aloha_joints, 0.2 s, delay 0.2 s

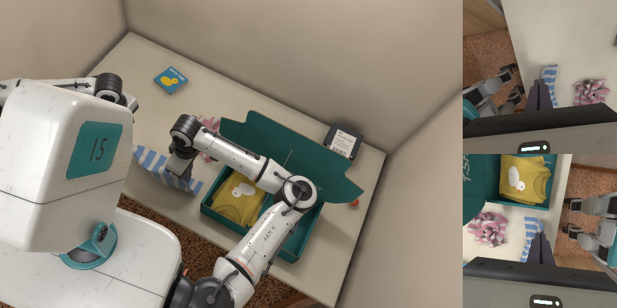R joints 85 24 -83 108 87 -96 4, 393 -54 180, 0 0 -100, -98 17 0, 3. L joints 86 42 -83 108 89 -95 -34, 432 165 180, 0 0 -100, 98 -17 0, 3. Torso joints 405. Base. Camera -27 -229 1179, 47 6 -88, 32 -94 11
[1.498, 0.726, -1.450, 1.890, 1.545, -1.653, -0.586, 0.02, 1.482, 0.418, -1.441, 1.887, 1.523, -1.683, 0.064, 0.02, 0.405, 0.000, 0.000, 0.000]

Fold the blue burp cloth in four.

[1.569, 0.619, -1.400, 1.628, 1.582, -1.739, -0.737, 0.03, 1.565, 0.394, -1.394, 1.677, 1.583, -1.745, -0.114, 0.04, 0.405, 0.000, 0.000, 0.000]
